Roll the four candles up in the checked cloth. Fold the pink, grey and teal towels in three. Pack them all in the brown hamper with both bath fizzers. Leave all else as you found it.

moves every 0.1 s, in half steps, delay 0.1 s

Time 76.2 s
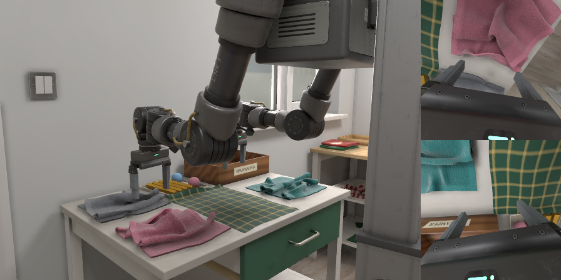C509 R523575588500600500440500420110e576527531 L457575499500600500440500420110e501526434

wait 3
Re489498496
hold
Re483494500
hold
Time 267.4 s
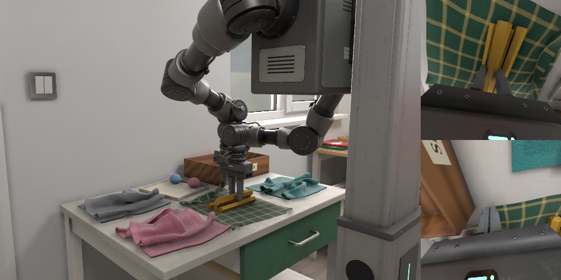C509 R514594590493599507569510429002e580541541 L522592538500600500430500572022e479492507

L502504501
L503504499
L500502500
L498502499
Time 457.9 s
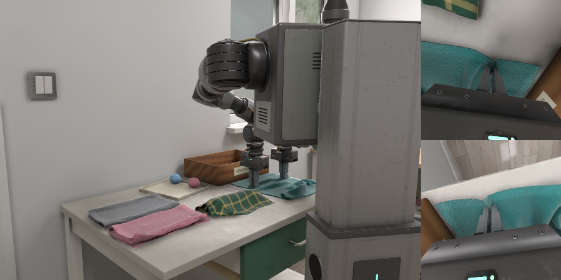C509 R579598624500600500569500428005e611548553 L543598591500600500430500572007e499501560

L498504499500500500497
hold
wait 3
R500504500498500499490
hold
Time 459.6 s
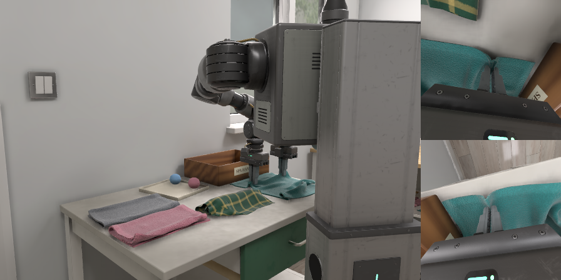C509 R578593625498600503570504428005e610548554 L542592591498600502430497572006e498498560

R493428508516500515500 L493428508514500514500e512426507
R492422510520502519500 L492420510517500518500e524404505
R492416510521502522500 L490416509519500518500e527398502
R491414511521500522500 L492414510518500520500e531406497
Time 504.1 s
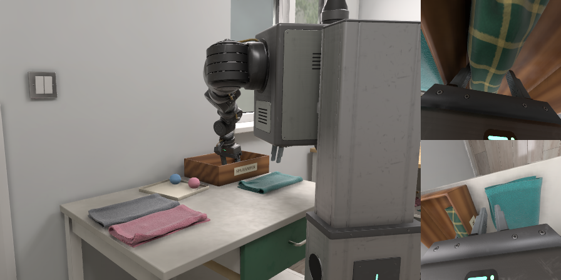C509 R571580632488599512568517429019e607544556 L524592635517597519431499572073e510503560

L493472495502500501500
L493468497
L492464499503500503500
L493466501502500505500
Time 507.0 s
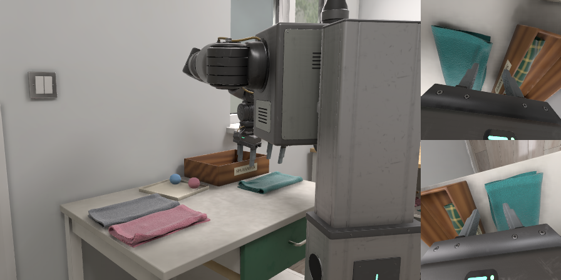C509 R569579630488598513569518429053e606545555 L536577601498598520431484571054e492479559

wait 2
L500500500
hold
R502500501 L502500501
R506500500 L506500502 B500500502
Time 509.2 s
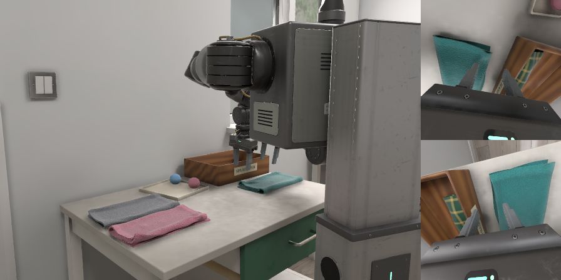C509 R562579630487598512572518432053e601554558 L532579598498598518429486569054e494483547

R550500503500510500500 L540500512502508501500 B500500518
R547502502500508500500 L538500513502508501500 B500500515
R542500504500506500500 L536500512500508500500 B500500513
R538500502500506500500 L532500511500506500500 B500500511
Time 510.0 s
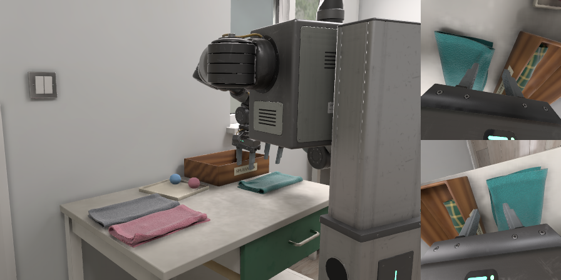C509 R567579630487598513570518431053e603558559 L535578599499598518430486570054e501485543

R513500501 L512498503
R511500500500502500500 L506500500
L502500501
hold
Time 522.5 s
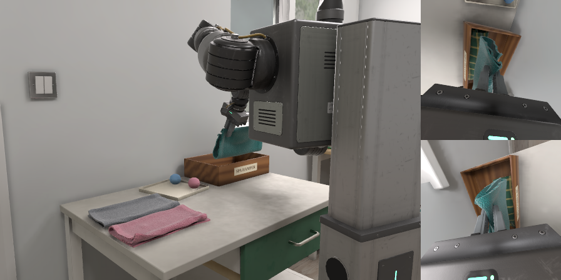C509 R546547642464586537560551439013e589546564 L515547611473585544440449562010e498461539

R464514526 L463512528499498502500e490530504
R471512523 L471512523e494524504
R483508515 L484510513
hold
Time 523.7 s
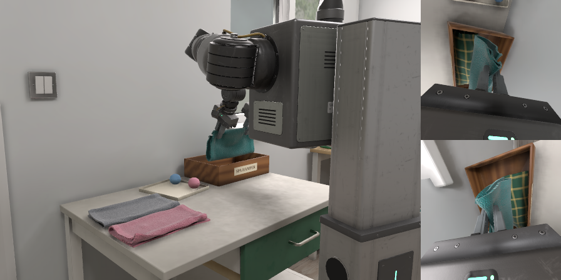C509 R538550649464586537560552439013e586541567 L506550618472585544440449561010e496467540

hold
hold
hold
hold
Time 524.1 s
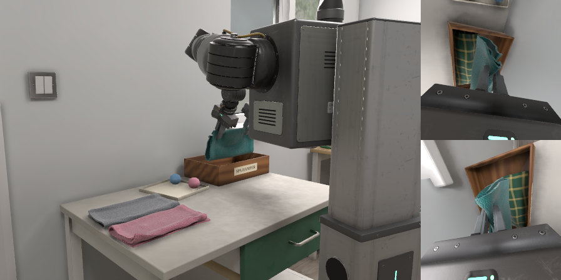C509 R538550649464586537560552439013e586541567 L506550618472585544440449561010e496467540

hold
hold
hold
hold
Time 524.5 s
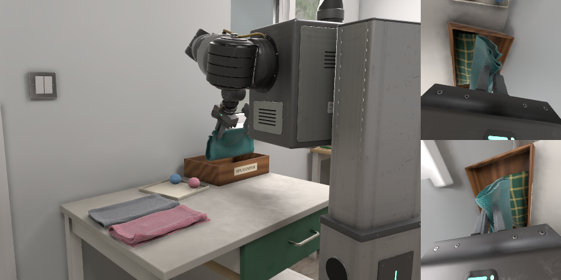C509 R538550649464586537560552439013e586541567 L507550618472585544440449561010e496467540

hold
hold
hold
hold
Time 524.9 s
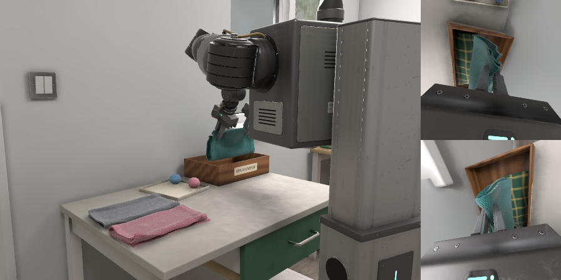C509 R538550649464586537560552439013e586541567 L507550618472585544440449561010e496467540

hold
hold
hold
hold
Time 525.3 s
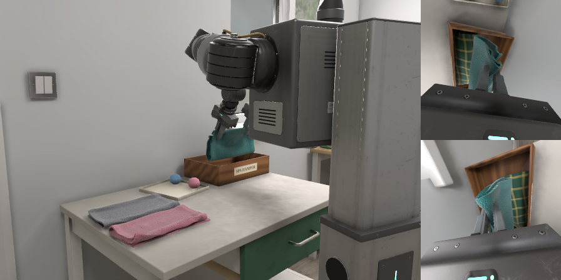C509 R538550649464586537560552439013e586541567 L507550618472585544440449561010e496467540

R499508502 L499510504498500499500
R495518507499500497500 L495520507
R493530512497500497500 L493532512496500499500
R490536515497500497500 L490536515496500499500e506542507
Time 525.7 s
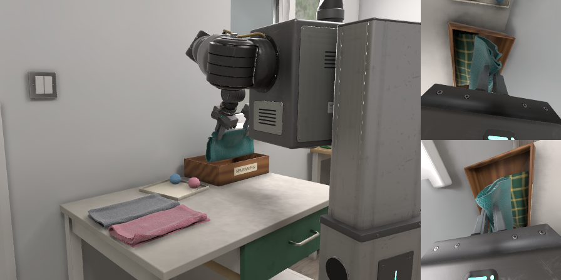C509 R538552649465586536560551438013e586541567 L506552619472586543440450562010e497469541

R488542514 L488542514496500499500e506548507
R486540514499502497500 L486540514e510546508
R486536514497502497500 L485536516498500499500e513542505
R486534514 L485534516498500499500e511542504
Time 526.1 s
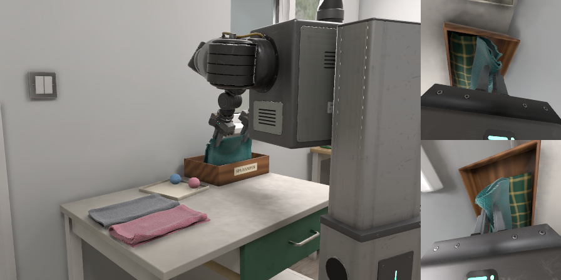C509 R535560653467588535561548437013e585539568 L504560622473587541439452563010e498478542

R484532517 L482534517500500500500e512542503
R481532520503498503500 L479532520503500503500
R478528521507498505500 L478530521505500504500
R477528521508500507500 L478528523507500505500
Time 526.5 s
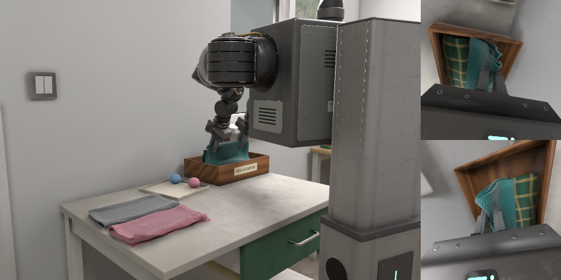C509 R532567656467588534561548437013e584535569 L500567626473587540439452563010e501487543

R478528521508502507500 L478528521508500507500
R478530521508500507500 L480530522509500510500e521548496
R481532520509500510500 L480532522511500511500e521552496
R481532520511500511500 L479534520511500511500e526552495
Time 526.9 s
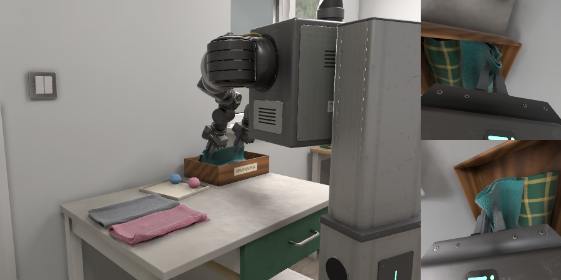C509 R527574661463584539559554439013e583534570 L496573630469584544441446561010e506495543

R482530519511500511500 L484530519511500509500e535550495
R485528516511500509500 L488530519511500509500e548554489
R488528513510500508500 L489528517510500508500e539548490
R489526511508500507500 L488526513508500507500e503534493
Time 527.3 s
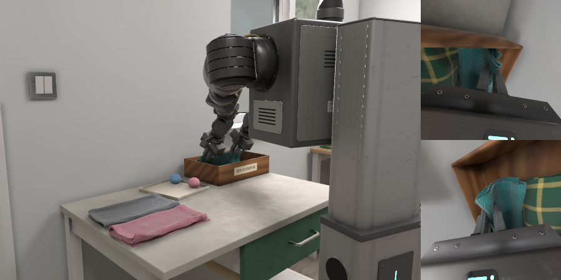C509 R523580665457579544555562444013e583532571 L492580634464579550445439557010e513506541

R488524513506500507500 L482528508506498507500e486528492
R487526512506500507500 L485526511508500507500
R489522511506500507500 L490522509508500507500
R495516507505500504500 L495518507
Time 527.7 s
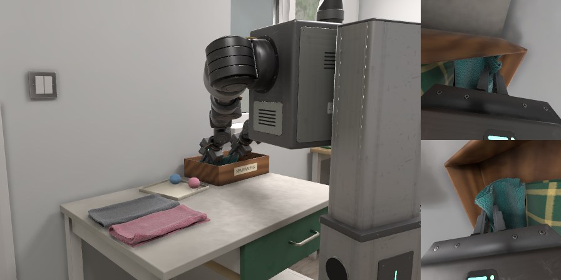C509 R521586667453574548552567447013e583530574 L489586637460574554448433553010e513512539

R499508504503500503500 L498510506503500503500
L497504503
hold
hold
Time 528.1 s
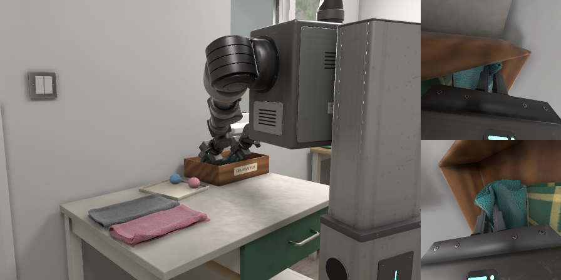C509 R520588668451572550550569448013e584527576 L488588638458572555450431552010e512516538

hold
hold
R500500500
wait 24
R500500500500500500538 L500500500500500500540
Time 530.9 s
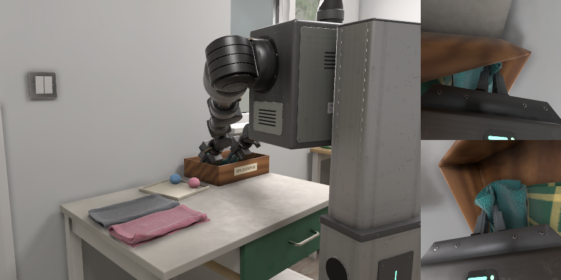C509 R520588668451572549550569448013e584527576 L488588638458572556450431552010e512516538

hold
hold
hold
hold
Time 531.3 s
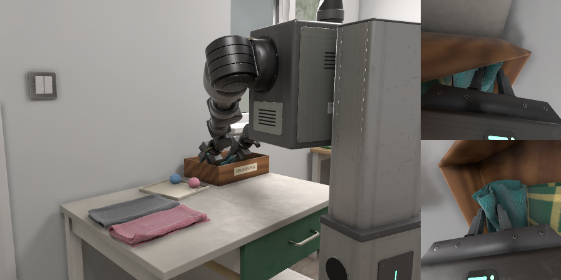C509 R520588668451572549550569448036e584527576 L488588638458572556450431552036e512516538

hold
hold
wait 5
L501500498
R501504498501500498500 L501504496
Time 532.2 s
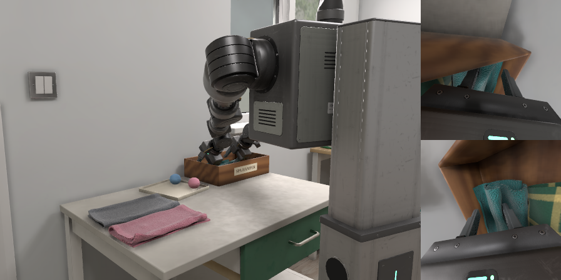C509 R520588668451572550550569448050e584527576 L488588638458572556450431552050e512516538

R503508497499500497500 L503504497498500499500
R504510495 L503504497
R503508497 L501504496498500499500
R501508498499500497500
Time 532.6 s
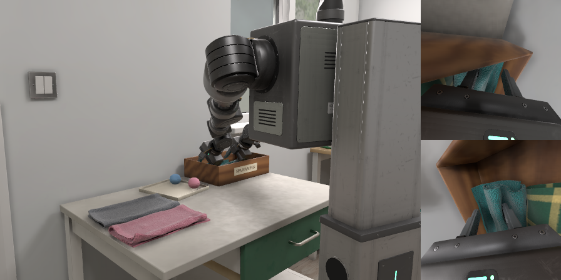C509 R520589668452573549551569448050e584527576 L489589637458572555449431552050e512516538

R501504498
L500500500
hold
hold
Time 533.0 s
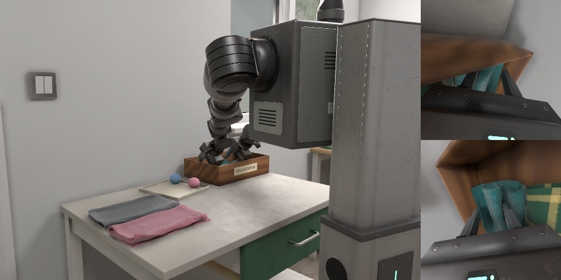C509 R520589668453573549551568448050e584526576 L489589637458573555449431552050e512516538

L500502500
hold
hold
hold
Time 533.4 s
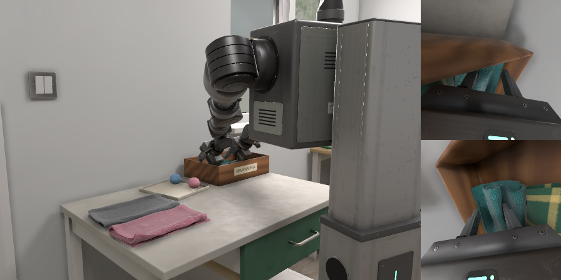C509 R520589668453573549551568448050e584526576 L489589637458573555449431552050e512516538

R503504497 L503502499499500497500
R504506495498500499500 L503502497
R507506492496500499500 L507502494497500497500
R508506490495500496500 L508504490495500496500
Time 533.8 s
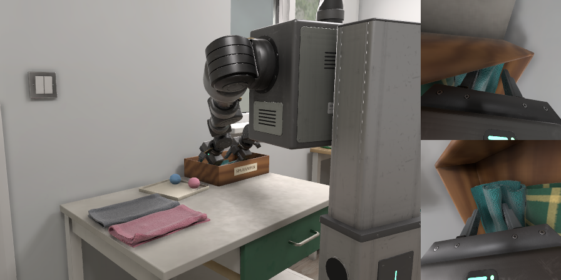C509 R521589667453573549552568448050e584528576 L489589636459573555449432553050e512515538

R511506489493500495500 L510504491493500495500
R511506489493500495500 L510502491495500496500
R511508489493500495500 L510502491496500494500
R511506489495500496500 L510502491496500494500
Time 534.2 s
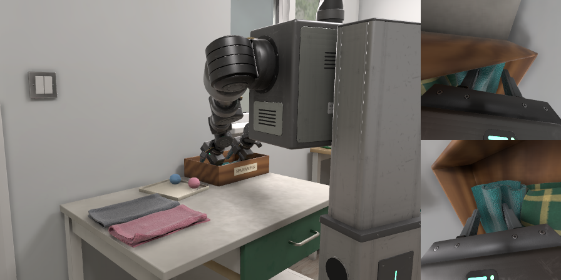C509 R523590665455577546553564445050e584531574 L491590635461576552447436555050e513514539

R508506490495500496500 L507504492495500496500
R507506492 L507504494
R504506495 L504502495
L501500498498500499500
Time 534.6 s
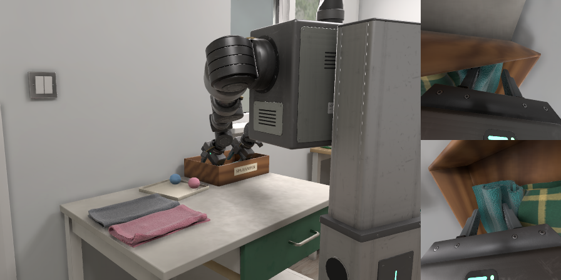C509 R524590664457578545555562444050e584533572 L493590633463578550445438556050e514513539

hold
R501506498498500499500
hold
L500502500
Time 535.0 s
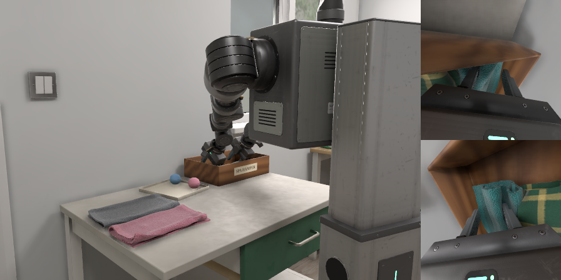C509 R524590664457578544555562444050e584534572 L493590633464579550445439557050e514513539

hold
hold
R501500498 L499498502502500501500e489500500
R500496500500500500500 L497494501
R500492500 L496492500502500501500
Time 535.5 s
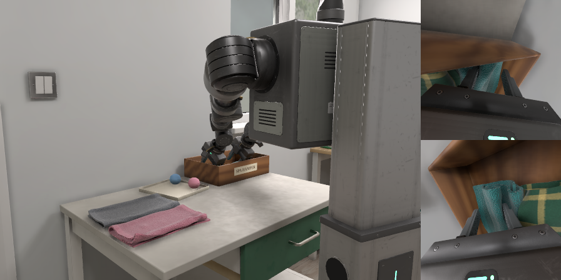C509 R524590664457579544555562443050e584534572 L493589633463578550445438556050e513513539

R499490502502500501500 L496490500502500501500
L497492501
L499496502502500501500
hold
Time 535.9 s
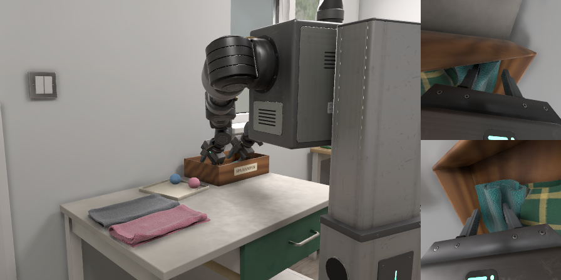C509 R524588664457578545554562444051e584534571 L492588633463578551445438556050e509512539

hold
R498498499
L501498498e485502500
R500498500e497518497 Le478506502
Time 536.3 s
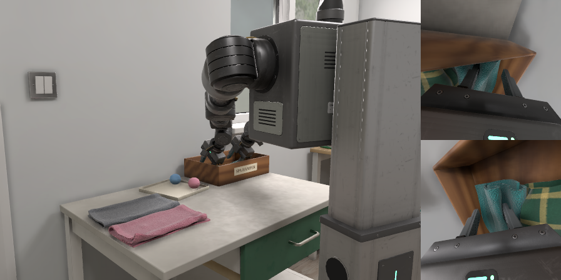C509 R524588664456578545554563444051e584534571 L492588633463577551445437555050e508512539

Re498528495 Le475508503
Re496534494 Le475512503
Re496538494 Le473514502
Re497538497 L500500500e480516503
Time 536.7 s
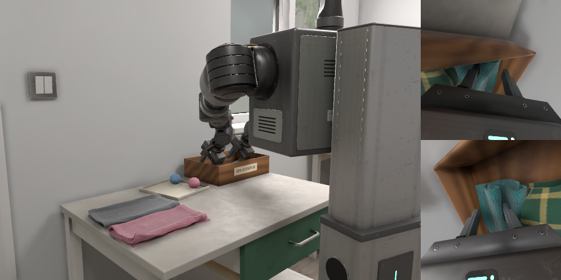C509 R524588664456578545554563444051e584539570 L492588633463577551445437555050e503514540

Re496534499 Le484514502
R500500500e498526499 L500500500e488512502
Re498516499 Le493508501
hold
